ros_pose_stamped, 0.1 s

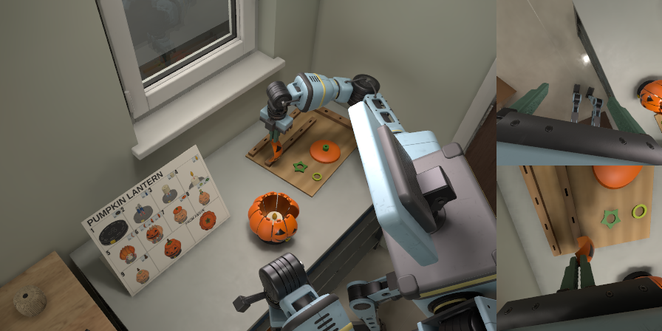R 428 -534 150, 3 -3 -100, -73 68 -5, 6. L 494 179 307, 0 0 -100, 0 -100 0, 110. Base. Camera 574 527 1262, -3 -64 -77, -100 5 -1
right_pose: {position: {x: 0.4284, y: -0.5337, z: 0.1503}, orientation: {x: -0.402, y: 0.916, z: -0.021, w: 0.009}}
right_gripper: {position: 0.0062}
left_pose: {position: {x: 0.4943, y: 0.1791, z: 0.3074}, orientation: {x: 1.000, y: 0.000, z: 0.000, w: 0.000}}
left_gripper: {position: 0.1100}
base: {forward: 0.0000, left: 0.0000, turn_left: 0.000}

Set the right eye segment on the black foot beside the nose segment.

right_pose: {position: {x: 0.4284, y: -0.5337, z: 0.1503}, orientation: {x: -0.401, y: 0.916, z: -0.021, w: 0.010}}
right_gripper: {position: 0.0000}
